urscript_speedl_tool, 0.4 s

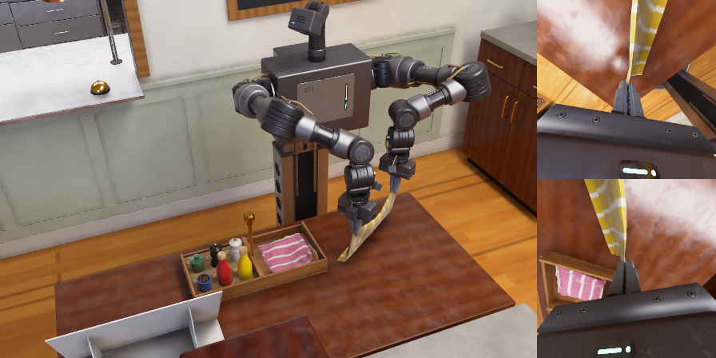R 222 1135 1323, 0 100 0, 80 0 -60, 2. L 380 1134 1532, -1 100 1, -80 -1 60, 2. Base. Camera 1272, -3 57 82, 100 4 0

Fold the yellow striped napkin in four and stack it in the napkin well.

speedl(in_tool([0.001, 0.054, 0.056, 0.00, 0.00, 0.00]), a=5) # right
rq_move(247) # right
speedl(in_tool([-0.001, -0.057, 0.056, -0.10, -0.01, -0.01]), a=5) # left
rq_move(248) # left
set_base([0.000, 0.000, 0.000])
